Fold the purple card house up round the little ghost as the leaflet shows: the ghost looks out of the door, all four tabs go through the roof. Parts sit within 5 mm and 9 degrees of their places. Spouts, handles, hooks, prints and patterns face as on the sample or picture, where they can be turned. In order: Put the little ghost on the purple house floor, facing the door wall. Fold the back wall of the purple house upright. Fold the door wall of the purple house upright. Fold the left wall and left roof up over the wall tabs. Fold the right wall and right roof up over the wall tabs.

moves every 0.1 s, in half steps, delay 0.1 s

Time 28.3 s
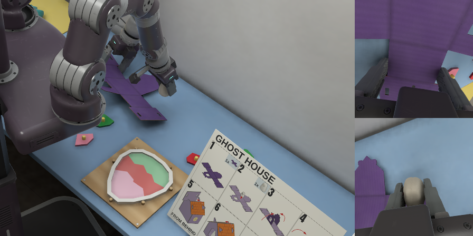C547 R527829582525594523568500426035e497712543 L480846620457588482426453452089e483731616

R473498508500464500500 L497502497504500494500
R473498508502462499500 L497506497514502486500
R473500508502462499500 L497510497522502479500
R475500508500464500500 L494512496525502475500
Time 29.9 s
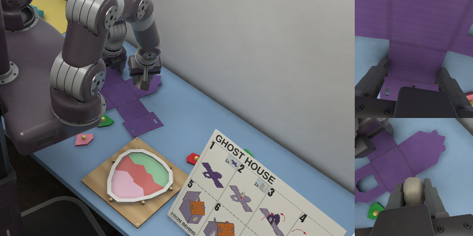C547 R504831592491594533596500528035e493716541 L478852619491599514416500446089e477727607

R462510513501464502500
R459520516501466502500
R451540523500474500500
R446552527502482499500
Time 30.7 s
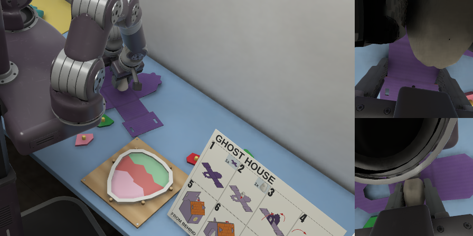C547 R489843599482594528584500554035e488728550 L478852619491599514416500446089e476727607

Re498508488
hold
hold
R497498499500498500500
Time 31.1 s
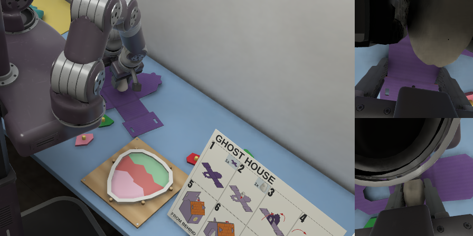C547 R489843599482594529584500554035e488729548 L478852619491599515416500446089e476727607

hold
R499498498 L499498498500500500510
R499502496
R497508497
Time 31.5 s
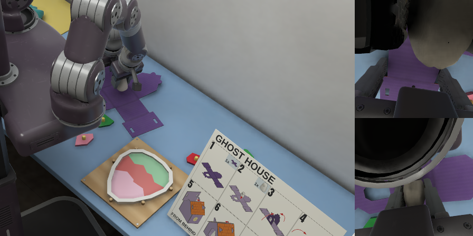C547 R489843599482594529584500554035e488729548 L478852619491599514416500446094e477727607

R492518497500498500500
R490528495500496500500
R492530495
R495524498
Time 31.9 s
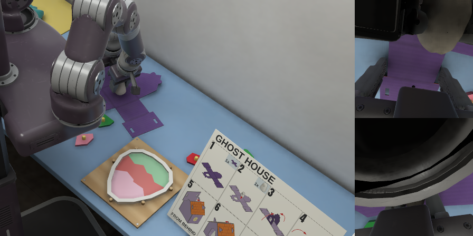C547 R488848599481594528583500556035e487733549 L478852619491599514416500446094e477727607

R497516497502500499500
R499510496
R499504498
R499500498500500500523
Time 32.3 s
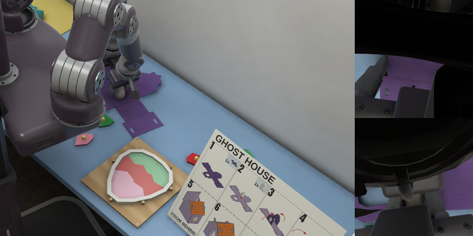C547 R487852598481594528583500556035e487737549 L478852619491599514416500446094e477727607

hold
hold
hold
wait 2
R500492496 L497488499
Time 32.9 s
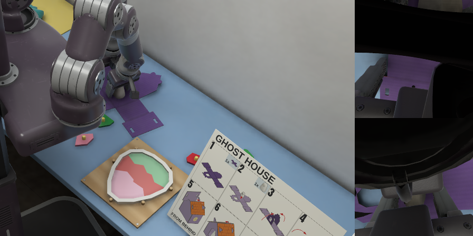C547 R487852598481594528583500556058e487737549 L478852619491599514416500446094e477727607

R503482492 L499476498
R506466487 L508458499
R509454486 L520446501497500499500
R512460480 L533460502493500498500
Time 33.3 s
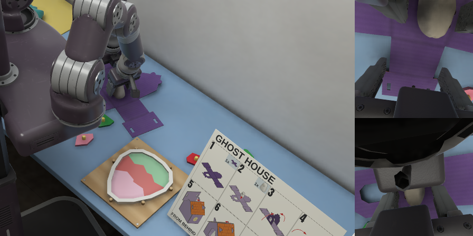C547 R488848597481594529583500556058e487733548 L479847619491599514416500446094e477722607

R513474478 L543484505491500499500
R515482477 L548496507491500499500
R515484477501500502500 L549498509493500498470
R519494471 L556496511493500498500
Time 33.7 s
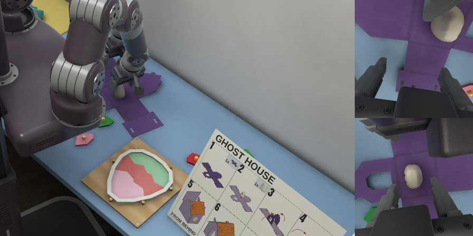C547 R491842593481594529583500556058e489727545 L487842620491599508416497446094e483717610

R522506463502502499500 L561496509490500497500
R525512460503502501536e522506485 L562496506488498496500e501508502
R530516456e531506490 L568502504489498498500
R535520452501502502500 L579510499490500497500
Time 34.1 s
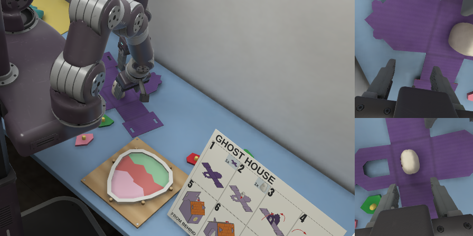C547 R496842586480593530583500555066e492727540 L499842622492600501416494446064e484719611

R531518458e528508485 L567512496493500498500
R520510469502502499500 L545508493
R508506482 L519506495499500498500
L506502498
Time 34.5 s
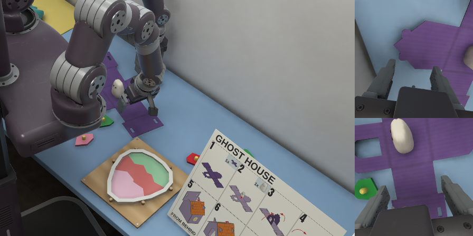C547 R502846578480593532584500554094e498729536 L513844621492600495416491446064e487727609

hold
hold
hold
R499498498
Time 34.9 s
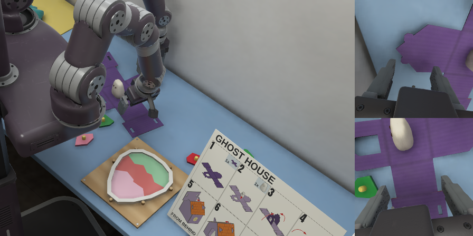C547 R502846578480593532584500554094e498729536 L513845621493600495416491446064e487727609

R499500498
R497504499 L497502497
R498512501 L497506497
R498522501e512518515 L497514497e500508500
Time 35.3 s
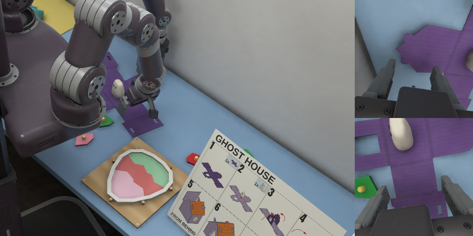C547 R502847578480593532584500554094e498729536 L513845621493600495416491446064e487727609

R498528501 L495518498
R500526500 L495522498
R499520498 L495522498
R499508498 L497512497
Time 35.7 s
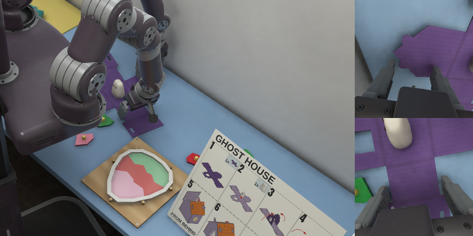C547 R502853578480593532584500554094e499735539 L513850621493600495416491446064e488732609

R497504497500500500500 L497506497
hold
hold
hold
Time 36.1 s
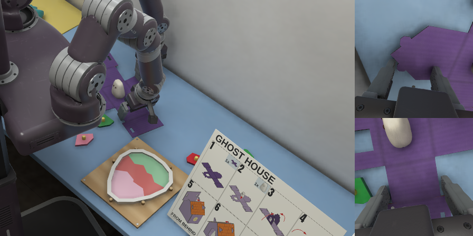C547 R502854578479593531584500554094e500735539 L512851621493600495416492446064e488733609

hold
R497502499500500500489
hold
hold
hold
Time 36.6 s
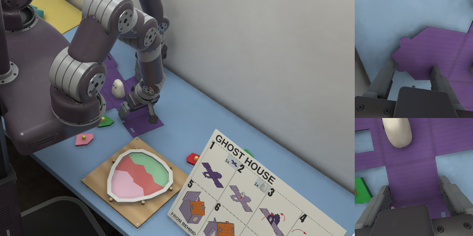C547 R502854578479593531584501554089e500735539 L512851621493600495416492446064e488733609

L497498499
R497502499502500499492 L493500494
L491498493
L492494495
L494488496
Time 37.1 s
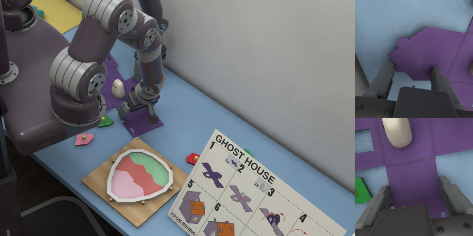C547 R502854578479593531584501554088e500735539 L512851620493600495416492446064e488732609

L492478495499500498500
L487466490495500493500
L483456485487500488500
L476454482481500484500
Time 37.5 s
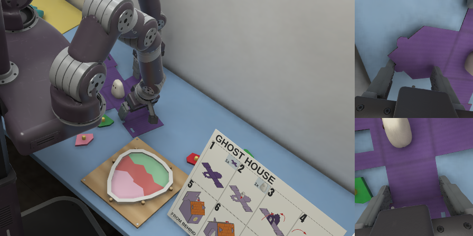C547 R502854578479593531584501555088e500735539 L510845619497600493416494446065e486723611

L470456477478498481500
L467460474475498480500
L463464471472500478500
L463470471474500478500
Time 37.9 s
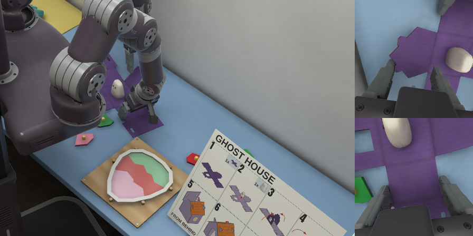C547 R502854578479593531584501555088e500735539 L505837615510597479416497445064e481716616

L473480474478500483500
L481488477482500486500
L485494478485500489500
L489498483488500492500
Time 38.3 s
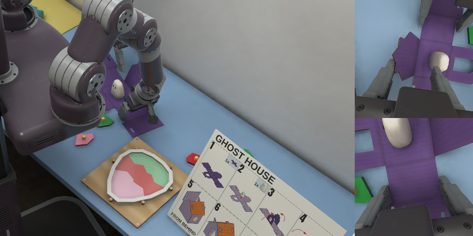C547 R502854578479593531584501554088e500735539 L499833609524590463416500445064e474714623

L492500486491500493500
L496500491
hold
hold
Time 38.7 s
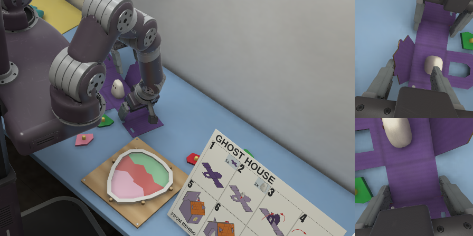C547 R502854578479593531584501554088e500735539 L498833607528587458416501445064e472715623

L497500499500502500460
L497500499500502500460
L499498498500500500460
L499498496500500500476
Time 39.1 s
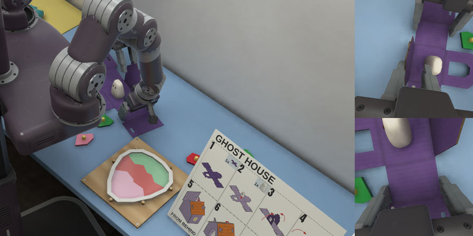C547 R502854578479593531584501554088e500735539 L498833607527587458416501446024e472716623

hold
hold
hold
hold
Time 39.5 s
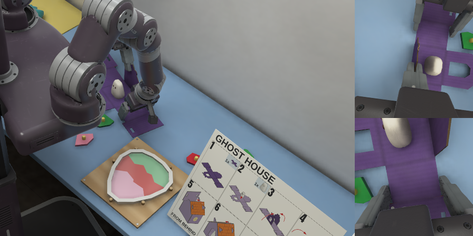C547 R502854578479593531584501554088e500735539 L498833607528587458416501446002e471715623

R498496501497502497500
R497490503491502493500
R496478506485502489500
R495470508480500486500
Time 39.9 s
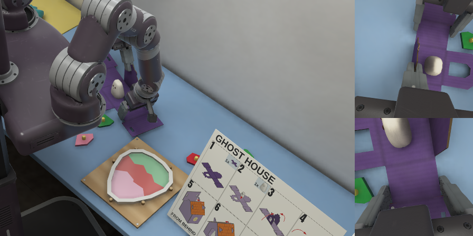C547 R502853578481594528584501554089e499733541 L498833607528587459416501446002e471715623

R494466513477500485500
R493468516480500486500 L499500496498500501500
R493474516485500489500
R494482511490500491500
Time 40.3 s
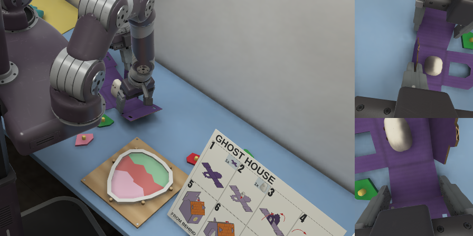C547 R501846580492599511584501554088e497721558 L498833608527587459416501446002e472715623

hold
R499494503499500498510
hold
hold
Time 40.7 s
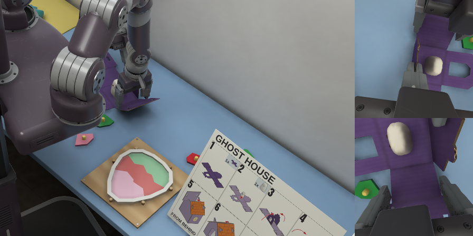C547 R500845581495600507584500554090e496719562 L498833608528587459416501446002e472715623

hold
hold
R496492495
R488482492
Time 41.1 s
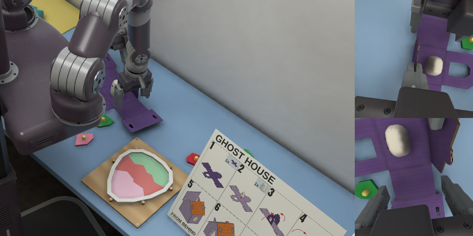C547 R500845581495600507584500554094e496719562 L498833607527587458416500446002e472715623

R465476486504500500500
R441478480509500501500
R419488473513500501500
R408500473516500502500
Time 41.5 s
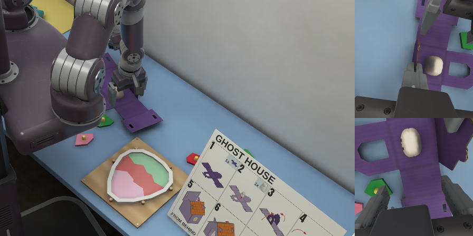C547 R493841579495599511584498554094e490716556 L498833607527587458416500446002e472715623

R418508476511498502500
R431512482510498503500
R443514490
R455514494503500501500
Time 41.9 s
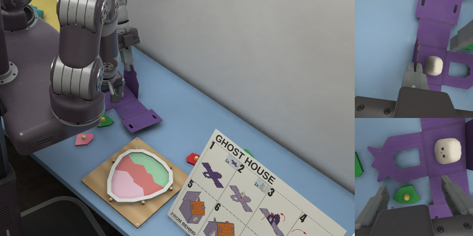C547 R476841576495598520584493554094e476719541 L498833607527587458416500446002e472715623

R469512497
R483506496
hold
hold
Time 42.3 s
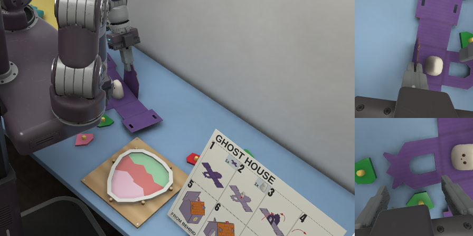C547 R469844575495598521584493554094e471722540 L498833607527587458416500446002e472715623

hold
hold
R499502498500500500500
R499508498
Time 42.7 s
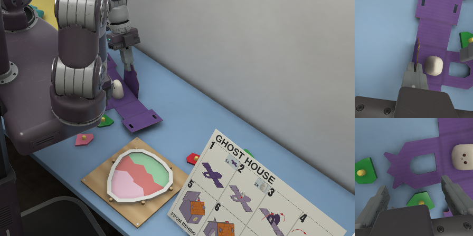C547 R469844575495598521584493554094e471722540 L498833607527587458416500446002e472715623

R501516497
R500524496
R500528494
R500526494
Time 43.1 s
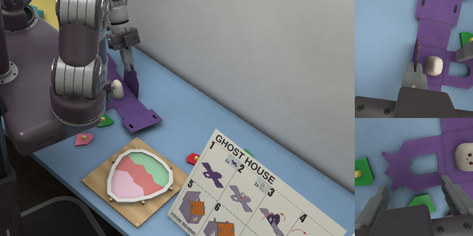C547 R469849575494598520584494554094e471726542 L498833607527587458416500446002e472715623

R500518496
R500512496
R504506499e503506507
R508500503e504502511
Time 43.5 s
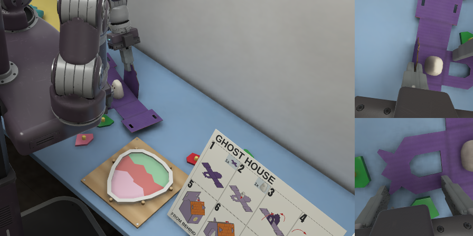C547 R470852574494598520584494554094e471729542 L498833607527587458416500446002e472715623

R508496503e504496509
R503488501e503488507 Le499500498
R503476503502498499500
R508464505504498499500
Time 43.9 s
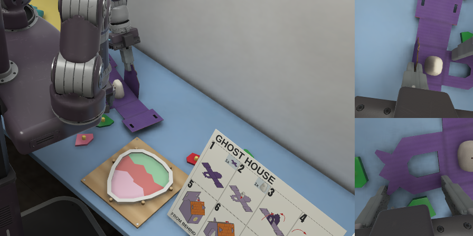C547 R471850576495598521584493554094e472727544 L498833608528587459416501446002e472715623

R514454508507500502500
R520446514511500502500
R531442520516500502500
R540442525518498502500
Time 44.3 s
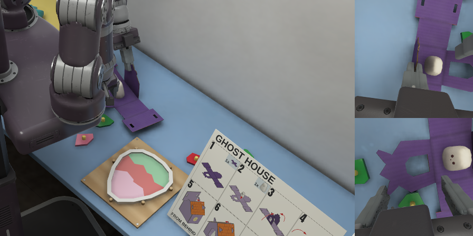C547 R474841578493596526584491554094e475720542 L498833608528587459416501446002e471715623

R549446533519498504500
R552454536519498504500
R557464538517498504500
R557474538513498506500
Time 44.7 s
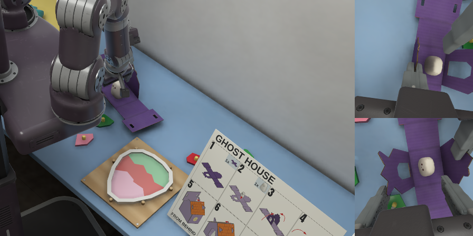C547 R486829586489591540583486554094e484712539 L498833607528587459416501446002e472715623

R553486533508500503500
R548496529503500503500
R530516512502500510500
R512536493503500518500
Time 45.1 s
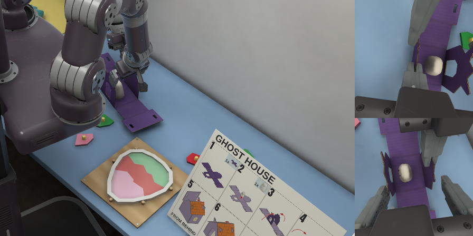C547 R495828592485589543583488554094e491712543 L498833607527587458416500446002e472715623

R502544482506500521500
R499544481508500521500
R498542484511500517500
R498540488511500513500e544548515 Le499502498
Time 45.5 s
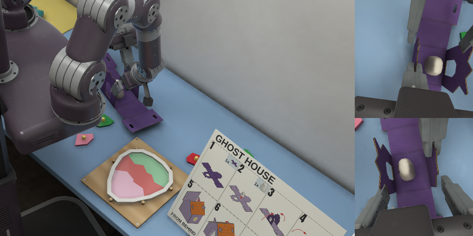C547 R496838589472584546584499554094e500721545 L498833607527587458416500446002e472715623

R498536490510500509500
R500532494509500507500
R499522498508500503500
R499514496505502502500
